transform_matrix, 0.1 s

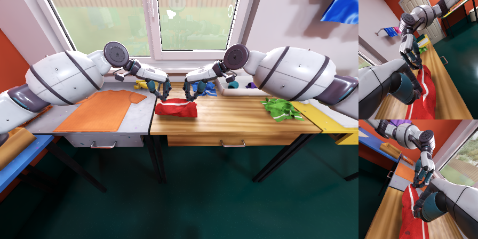R 781 -54 905, 11 19 -97, 31 93 22, 0, tips 21 48 154, 30 63 155, 6 61 155. L 780 78 906, 11 -18 -98, -23 95 -20, 0, tips 15 -50 151, 27 -60 154, 5 -61 154. Base. Head 0 42. Camera 265 0 1221, 74 0 -67, 0 -100 0
right matrix: -0.944 0.311 0.111 0.781 0.327 0.925 0.193 -0.054 -0.043 0.219 -0.975 0.905; gripper: 0.000; thumb: 0.021 0.048 0.154; index: 0.030 0.063 0.155; middle: 0.006 0.061 0.155
left matrix: -0.967 -0.230 0.109 0.780 -0.247 0.951 -0.184 0.078 -0.061 -0.205 -0.977 0.906; gripper: 0.000; thumb: 0.015 -0.050 0.151; index: 0.027 -0.060 0.154; middle: 0.005 -0.061 0.154
base: 0.000 0.000 0.000
head: 0.001 0.732

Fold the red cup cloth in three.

right matrix: -0.947 0.306 0.093 0.763 0.319 0.928 0.194 -0.054 -0.027 0.213 -0.977 0.888; thumb: 0.024 0.076 0.143; index: 0.029 0.047 0.148; middle: 0.007 0.053 0.150
left matrix: -0.970 -0.227 0.082 0.762 -0.239 0.952 -0.193 0.078 -0.034 -0.207 -0.978 0.888; thumb: 0.023 -0.070 0.144; index: 0.029 -0.045 0.148; middle: 0.006 -0.055 0.151
